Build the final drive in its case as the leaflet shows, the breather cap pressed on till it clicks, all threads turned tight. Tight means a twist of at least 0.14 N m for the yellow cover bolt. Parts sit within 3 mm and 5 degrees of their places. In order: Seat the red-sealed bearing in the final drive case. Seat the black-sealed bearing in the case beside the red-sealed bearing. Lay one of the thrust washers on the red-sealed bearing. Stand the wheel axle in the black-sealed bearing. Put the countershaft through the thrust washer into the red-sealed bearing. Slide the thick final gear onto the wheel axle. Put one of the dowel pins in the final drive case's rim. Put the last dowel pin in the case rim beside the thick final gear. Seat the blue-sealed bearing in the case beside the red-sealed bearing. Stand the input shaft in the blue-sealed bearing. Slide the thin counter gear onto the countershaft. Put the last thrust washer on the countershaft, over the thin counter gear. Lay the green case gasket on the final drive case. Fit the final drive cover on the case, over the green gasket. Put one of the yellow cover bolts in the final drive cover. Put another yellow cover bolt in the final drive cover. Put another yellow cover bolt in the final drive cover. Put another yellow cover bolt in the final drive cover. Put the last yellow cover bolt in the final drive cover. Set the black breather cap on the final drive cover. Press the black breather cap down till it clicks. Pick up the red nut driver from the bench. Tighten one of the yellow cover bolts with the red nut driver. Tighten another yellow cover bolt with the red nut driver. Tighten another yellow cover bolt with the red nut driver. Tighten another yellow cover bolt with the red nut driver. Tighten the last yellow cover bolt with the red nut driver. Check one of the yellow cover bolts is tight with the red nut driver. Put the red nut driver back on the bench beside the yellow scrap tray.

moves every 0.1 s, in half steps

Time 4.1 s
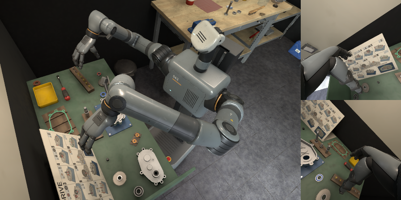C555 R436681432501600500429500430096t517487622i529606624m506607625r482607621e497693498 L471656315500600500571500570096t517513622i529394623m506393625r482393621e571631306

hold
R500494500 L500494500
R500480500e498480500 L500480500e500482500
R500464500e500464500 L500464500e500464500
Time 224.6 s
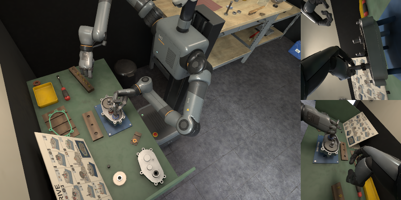C555 R437700424499600500493500400007t517530608i525563609m506544575r487540566e464615526 L477711376471531409594529480000t516465623i525442625m506455564r486457557e566689344

L500506500
L500508502
L500508502t505481493i499519492
Lt502493498i500507498
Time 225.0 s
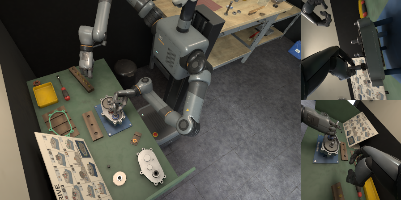C555 R437700424499600500493500400007t517530608i525563609m506544575r487540566e464615526 L477713376471531409594529480000t516465623i525442625m506455564r486457557e566690345

L502500500t500501500i500499500
Lt500501500i500499500
Lt500501500i500498500
Lt500502500i500498500
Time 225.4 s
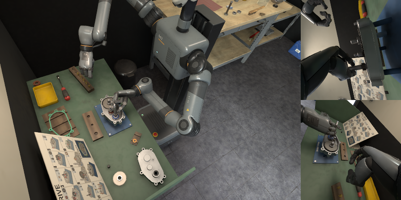C555 R437700424499600500493500400007t517530608i525563609m506544575r487540566e464615526 L477713377471531409593529480004t516467624i525439625m506455564r486457557e566690345

Lt500506500i500495500m500500502r500501501
Lt501509500i501490500m500501505r500501505
Li501493500m500502507r500501505
Li500497500m500501507r500501505
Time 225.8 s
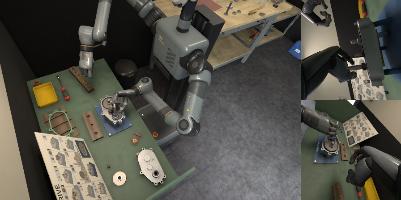C555 R437700424499600500493500400007t517530608i525563609m506544575r487540566e464615526 L477713376471531409594529480013t517474624i525432625m506456567r487458560e566690345

Lt500501500m500500506r500501505
Lr500501504
Lr500501503
L503498508m500500501
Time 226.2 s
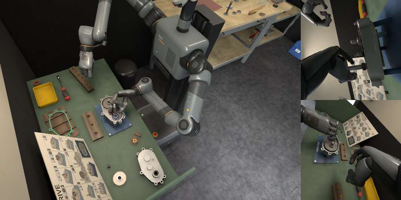C555 R437700424499600500493500400007t517530608i525563609m506544575r487540566e464615526 L477713376471531409594529480016t517476624i525431625m506456574r487460566e566690345

L505494516r500500501
L506492521
L508490523
L508482523e486502505
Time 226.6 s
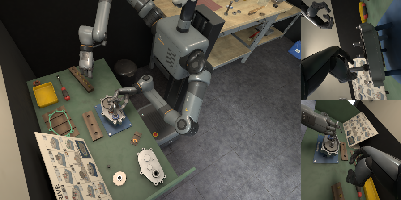C555 R437700424499600500493500400007t517530608i525563609m506544575r487540566e464615526 L479711381471531409594529480016t517476624i525432625m506456574r487460566e565692346

L507476519e484498503
L505470516e486498501
L503468514
L501480508
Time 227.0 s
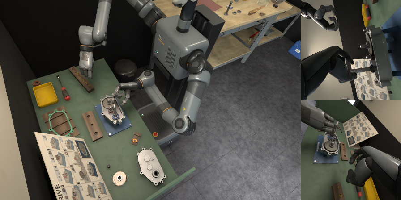C555 R437700424499600500493500400007t517530608i525563609m506544575r487540566e464616526 L480705384471531409594529480016t517476624i525432625m506456574r487460567e562691347

L502492502
hold
L500500498
hold
hold
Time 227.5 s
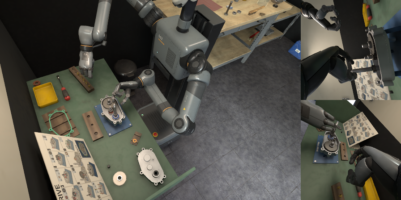C555 R437700424499600500493500400007t517530608i525563609m506544575r487540566e464616526 L480704384471531409594529480016t517476624i525432625m506456574r487460567e561691347

Le490484493
Le473456486
Le459438485
L500500502502500500500e457434487
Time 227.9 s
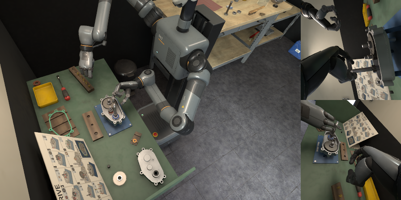C555 R437700424499600500493500400007t517530608i525563609m506544575r487540566e464615526 L480704384471531409593529480016t517476624i525432625m506456574r487460567e556683344

L500498502e456432493
L500498500500500500500e458432497
Le460434501
Le459434507
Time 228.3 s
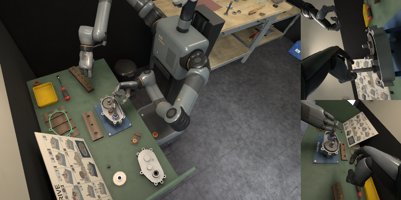C555 R437700424499600500493500400007t517530608i525563609m506544575r487540566e464616526 L480704384470531410593530479016t517476624i525432625m506456574r487460567e547669343

Le459434513
Le461436517
Le462432519
L500498500e469440518
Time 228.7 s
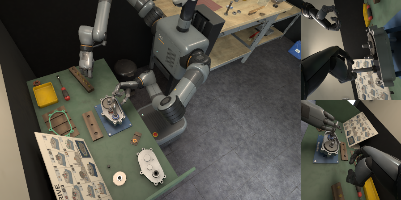C555 R437700424499600500493500400007t517530608i525563609m506544575r487540566e464615526 L480705384470531410593530479016t517476624i525432625m506456574r487460567e539654347

Le485472511
hold
hold
hold
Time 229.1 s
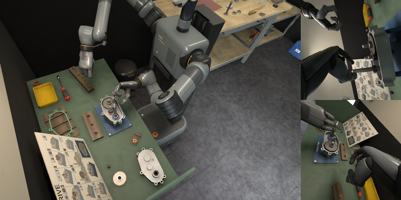C555 R437700424499600500493500400007t517530608i525563609m506544575r487540566e464615526 L480704384471531410593530480016t517476624i525432625m506456574r487460567e537650348

Lt500501500i500498500
Lt500509501i501489502
Lt499522501i502476501
Lt500530499i503470499
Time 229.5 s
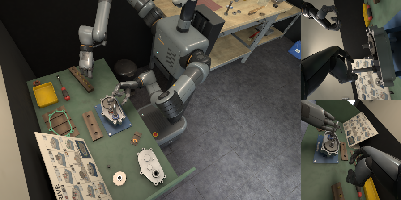C555 R437700424499600500493500400007t517530608i525563609m506544575r487540566e464615526 L480704384471531410593529480029t517484625i526420627m506456574r487460567e537650348

Lt500528497i502474497
Lt501518497
hold
hold
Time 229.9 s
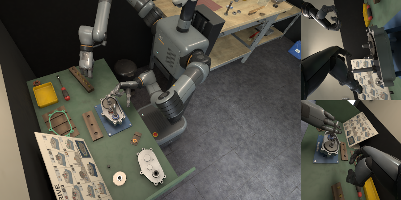C555 R437700424499600500493500400007t517530608i525563609m506544575r487540566e464615526 L480704384471531410593529480070t517513622i529395624m506456574r487460567e537650348

hold
L499494490502500498500t500495501i499509501e517498487
L498486476506500498500t500490501i499515501e542500473
L497476460508500497500t500489501i499515499
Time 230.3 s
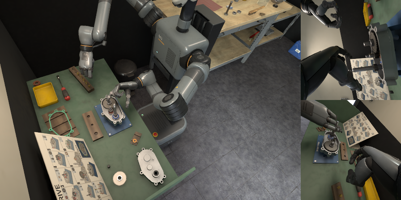C555 R437700424500600500493500400007t517530608i525563609m506544575r487540566e464616526 L479703381471534411594529481058t517506623i528407625m506456574r487460567e541650345

L498468448512500495500t500488500i499512493
L495458433516500495500t499488494i499512486
L494454421519502493500t500486486i499511486
L492448415519502493500t500488485i499509491e626442479
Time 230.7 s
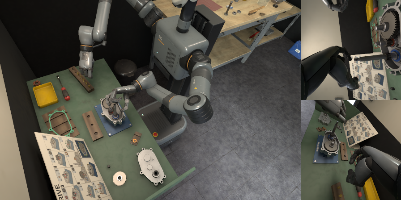C555 R437700424500600500493500400007t517530608i525563609m506544575r487540566e464616526 L478694366473546416595526484033t517489615i527423611m506456574r487460567e561641338

L495448409521500492500t500490489i500503496e621448495
L493450407523500492500t500497495i500503499
L491452405525502492500t500497499
L491462401523502492500
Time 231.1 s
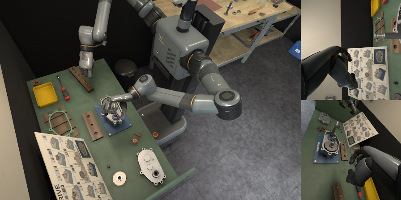C555 R437700424500600500493500400007t517530608i525563609m506544575r487540566e464615526 L477684346476561425597523488025t517483607i526426609m506456574r487460567e586632339

L494474399521502494500t501495499i500504499m500500498r500500498
L498486398521502494500t500499500i500501500m500500501r500500501
L504496396521502492500i500499500m500500501r500500501
L513518407523500492500i500498501r500500501
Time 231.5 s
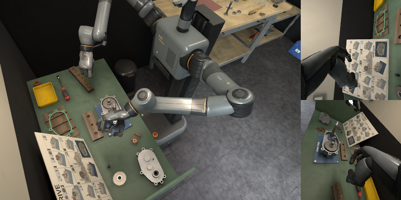C555 R437700424499600500493500400007t517530608i525563609m506544575r487540566e464615526 L477683324480574436598518490022t517481607i526427608m506457575r487460567e597631341

L522544421523500492500
L523570436523500492500
L518584447523502492500
L515592455523502492500e481506493
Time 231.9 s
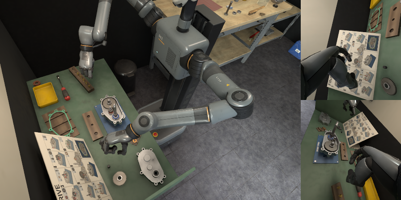C555 R437700424499600500493500400007t517530608i525563609m506544575r487540566e464615526 L482699311484585450599514492023t517481608i526427609m506456575r487460567e598633341

L513594459521500494500e473504492
L513592459521500494500e467510489
L515592459521502492500
L515588461521502492500
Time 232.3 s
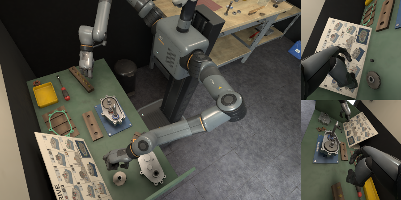C555 R437700424499600500493500400007t517530608i525563609m506544575r487540566e464615526 L485720302489593465599509493023t517481608i526427609m506456575r487460567e591635339

L513582465519500493500
L508570469516500495500
L508556475512500495500
L505538480508500497500e444494502
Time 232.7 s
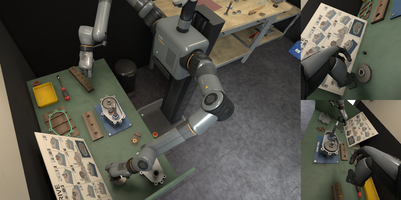C555 R437700424499600500493500400007t517530608i525563609m506544575r487540566e464615526 L487734296493597476600506494023t517481608i526427609m506456575r487460567e577633338

L505526486506500496500
L504514494
hold
L502500500
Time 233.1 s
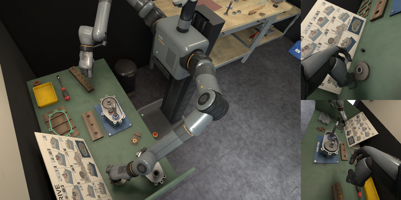C555 R437700424499600500493500400007t517530608i525563609m506544575r487540566e464615526 L488737295494597478600505494023t517481608i526427609m506456575r487460567e572633338

hold
L500502500
L500512502
L502522500
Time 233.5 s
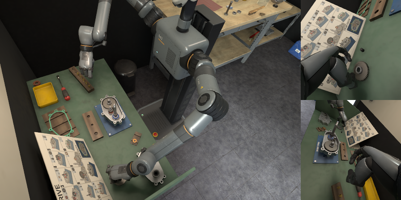C555 R437700424499600500493500400007t517530608i525563609m506544575r487540566e464615526 L488739295494597478600505494023t517481608i526427609m506456575r487460567e572634338

L502528500
L500530500
L500526500
L502520500
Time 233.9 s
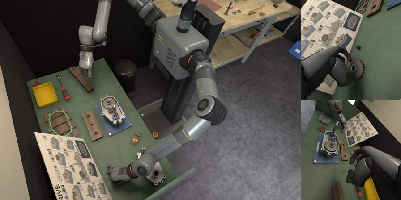C555 R437700424499600500493500400007t517530608i525563609m506544575r487540566e464615526 L488745295494597478600505494023t517481608i526427609m506456575r487460567e573640337

L500516500
L500514500
L500508500
L502504500
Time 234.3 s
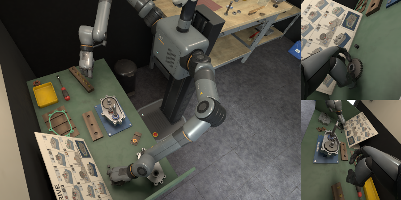C555 R437700424499600500493500400007t517530608i525563609m506544575r487540566e464615526 L488747295494597478600505494023t517481607i526427609m506456575r487460567e573643336

hold
Lt500497500i500503500
Lt500495500i499505500
hold
Li499505500
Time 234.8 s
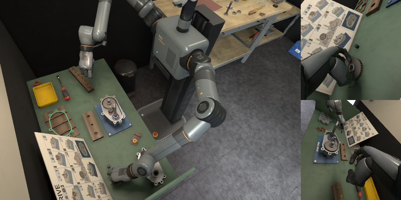C555 R437700424499600500493500400007t517530608i525563609m506544575r487540566e464615526 L488747295494597478600505494017t517477607i526430609m506456575r487460567e573643336

Lt500498500i499505500
Lt500503500
Li499505500
Li499505500
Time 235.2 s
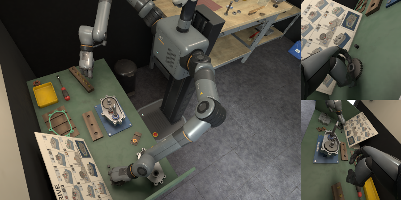C555 R437700424499600500493500400007t517530608i525563609m506544575r487540566e464615526 L488747295494597478600505494016t517478607i525436608m506456575r487460567e573643336

hold
Lt501500500i500499500
Lt501496500i500502499m500500498r500500499
Lt501492499i500506497m500500497r500500497
Lt501490498i499508496
L500496500t501493498m500500497r500500497
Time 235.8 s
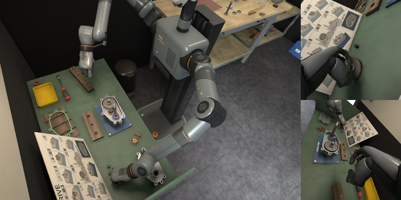C555 R437700424499600500493500400007t517530608i525563609m506544575r487540566e464615526 L488747295494597478600505494011t517475607i525438608m506456573r487460564e573643336

L500488500t501492498i499510496m500500497r500500497
L500476500t501495498i499508497m500500497r500500497
L500464500t501497498m500500497r500500497
L500460502t501497498m500500497r500500497
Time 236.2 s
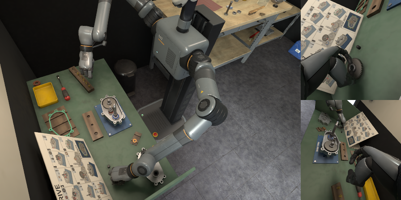C555 R437700424500600500493500400007t517530608i525563609m506544575r487540566e464615526 L489743295494597478600505494010t517474608i525438609m506456569r487460561e573639337

L500460502t501495498i499509496m500500497
L500476500t501494497i499510495m500500497r500499497
L500492500t501493496i499510495m500500497
Li499511494
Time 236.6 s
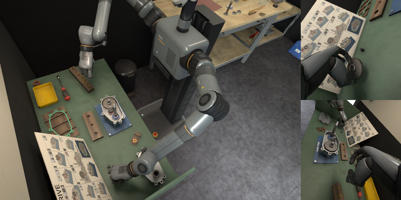C555 R437700424499600500493500400007t517530608i525563609m506544575r487540566e464615526 L488738295494597478600505494010t517474609i525438609m506456565r487459558e573634338

Lm500499498r500499499
L500498504
L495494512
L492490523
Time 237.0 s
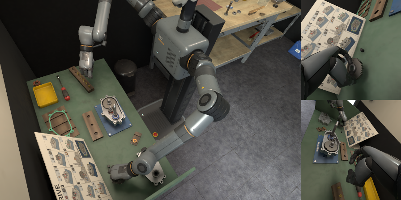C555 R437700424499600500493500400007t517530608i525563609m506544575r487540566e464615526 L488738296494597478600505494010t517474609i525438609m506455563r487458557e573634338

L487484537498498498500
L482478551
L475472564500498498500
L472470576500498496500
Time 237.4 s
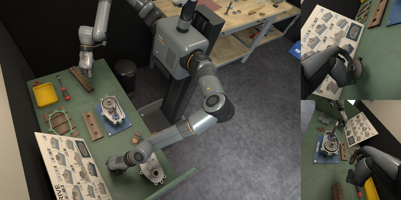C555 R437700424500600500493500400007t517530608i525563609m506544575r487540566e464615526 L484733306496597477600503495010t517474609i525438609m506455563r487458557e579635337

L469466586500498496500e514506499
L467464590500498496500e502500500
L467464590
L465462590500498498500
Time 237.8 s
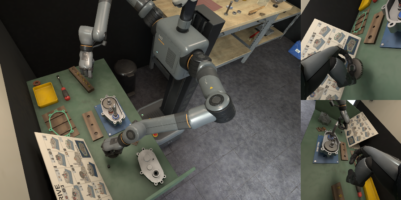C555 R437700424500600500493500400007t517530608i525563609m506544575r487540566e464615526 L477726325499597477600501497010t517474609i525438609m506455563r487458557e580635337

L467464590502498496500
L467464590500498496500
L467464590500498496500
L467464590500498496500e457480509
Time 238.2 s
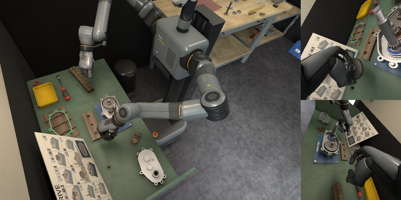C555 R437700424500600500493500400007t517530608i525563609m506544575r487540566e464615526 L470718345502597477600498499010t517474609i525438609m506455563r487458557e573633338

L467462590500498496500e449476514
L469464590500498496500e447476516
L469464586500498496500e446478518
L474468580e448482520
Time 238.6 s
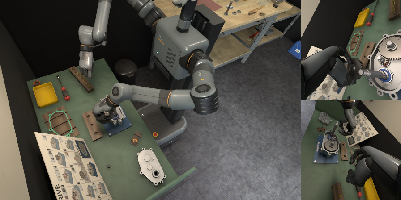C555 R437700424499600500493500400007t517530608i525563609m506544575r487540566e464615526 L463711364505597477600495500010t517474609i525438609m506455563r487458557e562628341

L491482571500498498500e463488515
L510496559e479496508
L525510546e494502502
L533516537
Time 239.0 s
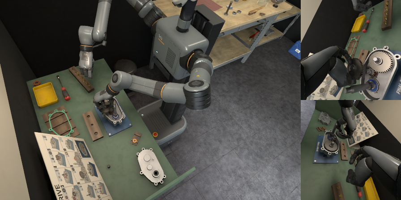C555 R437700424500600500493500400007t517530608i525563609m506544575r487540566e464615526 L463709377506597477600494501010t517474609i525438609m506455563r487458557e557627343

L530514528
L521510520
L511504511
hold
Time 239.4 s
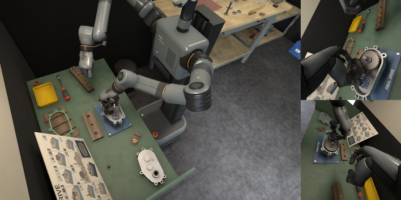C555 R437700424500600500493500400007t517530608i525563609m506544575r487540566e464615526 L468712382506597477600494501010t517474609i525438609m506455563r487458557e557628343

hold
hold
L500510500500500498500
L500520500
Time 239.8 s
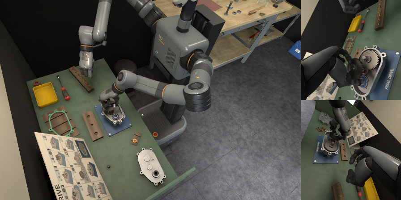C555 R437700424499600500493500400007t517530608i525563609m506544575r487540566e464615526 L468714382507597477600493501010t517474609i525438609m506455563r487458557e557628343

L500524500498500498500
L500518500498500498500
L500512500
L500508500
